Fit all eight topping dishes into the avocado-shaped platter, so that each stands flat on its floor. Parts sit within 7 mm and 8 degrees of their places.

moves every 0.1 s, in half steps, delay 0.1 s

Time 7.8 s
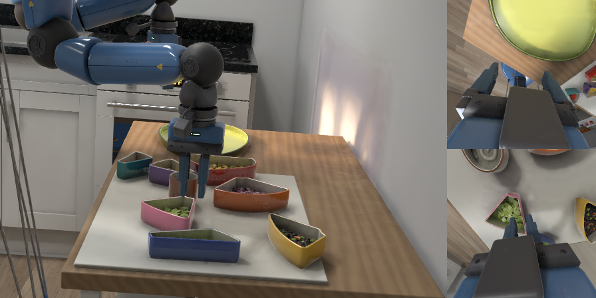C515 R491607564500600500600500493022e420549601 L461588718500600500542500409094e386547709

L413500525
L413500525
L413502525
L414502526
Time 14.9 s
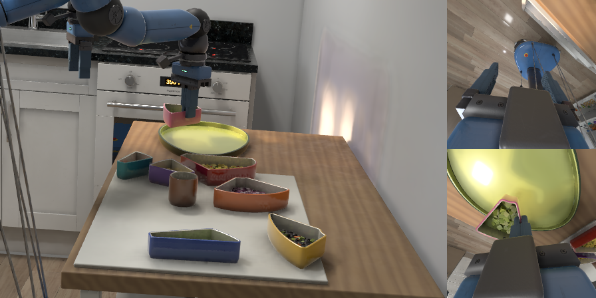C515 R483605708500600500574500433003e435538645 L409588734500600500542500409094e342548695

hold
R500498500
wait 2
R499502502
R498506503502498501500
R498514503
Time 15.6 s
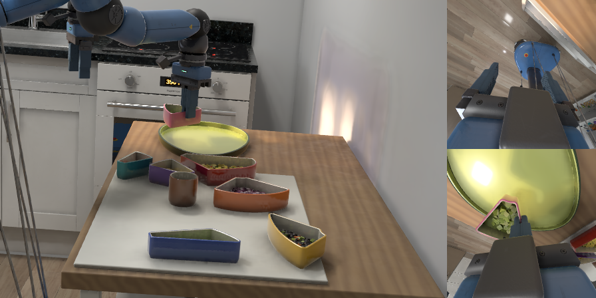C515 R483605708500600500574500433003e435538645 L409588734500600500542500409094e342548695

R500526500
R500536500
R498538499
R497528501
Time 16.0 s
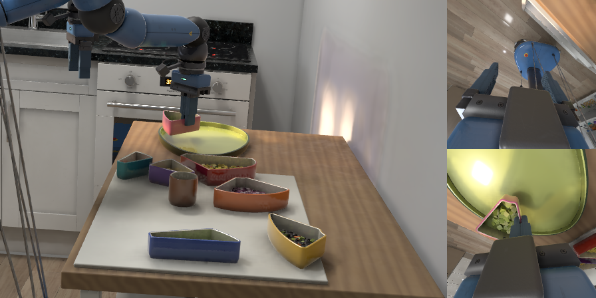C515 R483611709499600500575501434003e436537646 L409588734500600500542500409094e342548695

R496518500
R497510501
R498506499
R500502500
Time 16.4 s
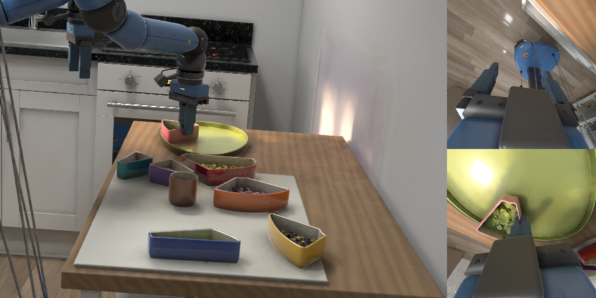C515 R483617708499600500575501434003e436536647 L409588734500600500542500409094e342548695

hold
hold
R500500500500500500519
hold
hold
